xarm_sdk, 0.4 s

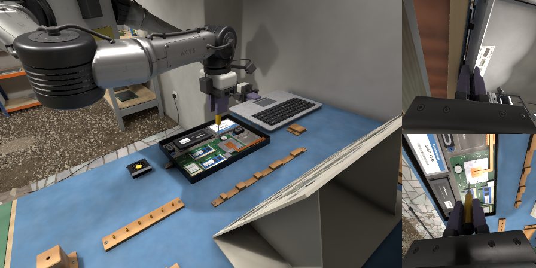R 545 -137 142, 0 0 -100, 76 -65 0, 16. L 639 231 12, 75 -66 0, 0 0 100, 5. Base. Camera 659 -672 406, -26 80 -54, 96 26 -7
right.set_servo_cartesian([545.5, -136.8, 142.0, -180.0, -0.2, 49.5])
right.set_gripper_position(145)
left.set_servo_cartesian([639.3, 231.0, 12.2, 90.1, 0.0, 48.9])
left.set_gripper_position(42)
base.move(0.0, 0.0, 0.0)

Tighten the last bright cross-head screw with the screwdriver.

right.set_servo_cartesian([545.6, -138.5, 138.9, -180.0, -0.2, -7.3])
right.set_gripper_position(0)
left.set_servo_cartesian([639.2, 231.0, 12.4, 90.0, -0.2, 48.9])
left.set_gripper_position(0)
base.move(-0.1, 0.1, 0.0)
